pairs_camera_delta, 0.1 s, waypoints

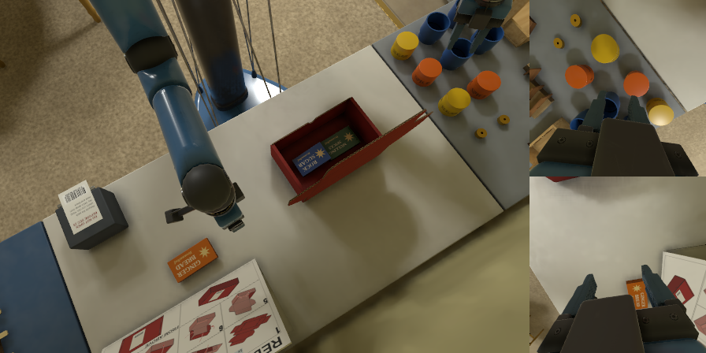R -83 76 692, 3 26 96, 53 81 -24, 79. L 497 -332 760, 13 43 89, -91 -30 28, 40. Base. Camera 804, -3 -26 -96

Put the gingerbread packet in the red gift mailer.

R: position x=-18 y=+21 z=-3 rotation rx=-0.1 ry=-0.2 rz=+0.1 | L: position x=+0 y=+0 z=+0 | base forward=+0 left=+1 turn_left=+0.0
